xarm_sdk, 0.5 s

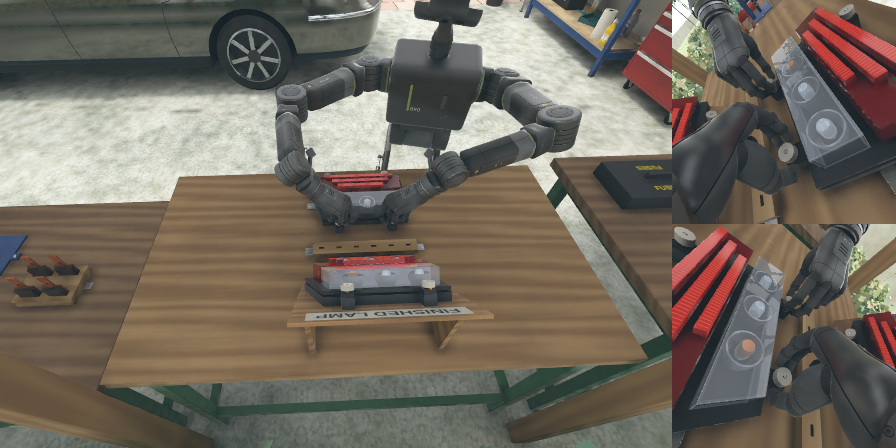R 594 -218 47, 0 5 -100, -3 100 5, 31, tips 16 23 125, 23 69 125, 7 70 125, -10 40 65, -22 39 59. L 556 -58 47, 2 -4 -100, -31 95 -5, 31, tips 16 -24 124, 23 -69 125, 6 -70 125, -9 -40 65, -21 -39 59. Base. Camera 1200 -88 783, -62 -14 -77, -21 98 -1
right.set_servo_cartesian([593.8, -218.0, 46.6, 177.3, -0.1, -178.2])
right.set_gripper_position(276)
right.move_thumb(15.9, 23.3, 125.0)
right.move_index(23.4, 69.3, 125.2)
right.move_middle(6.5, 69.8, 125.1)
right.move_ring(-10.2, 39.9, 65.5)
right.move_little(-21.5, 39.3, 59.4)
left.set_servo_cartesian([556.0, -57.9, 46.7, -177.3, 0.3, -162.2])
left.set_gripper_position(271)
left.move_thumb(15.5, -24.0, 124.1)
left.move_index(23.3, -69.3, 125.5)
left.move_middle(6.0, -69.7, 125.5)
left.move_ring(-9.5, -39.8, 65.3)
left.move_little(-21.4, -38.9, 59.4)
base.move(0.0, 0.0, 0.0)

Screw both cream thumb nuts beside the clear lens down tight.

right.set_servo_cartesian([596.9, -214.7, 47.0, 176.9, 0.0, -154.3])
right.set_gripper_position(272)
right.move_thumb(15.4, 23.9, 124.4)
right.move_index(23.4, 69.4, 125.5)
right.move_middle(6.5, 70.2, 125.2)
right.move_ring(-9.9, 40.0, 65.5)
right.move_little(-21.4, 39.2, 58.7)
left.set_servo_cartesian([554.6, -58.0, 47.6, -177.2, -0.2, -136.9])
left.set_gripper_position(266)
left.move_thumb(15.3, -24.1, 124.1)
left.move_index(23.1, -69.7, 125.4)
left.move_middle(6.0, -69.6, 125.6)
left.move_ring(-9.5, -39.9, 65.5)
left.move_little(-20.6, -38.8, 58.8)
base.move(-0.1, 0.0, 0.0)
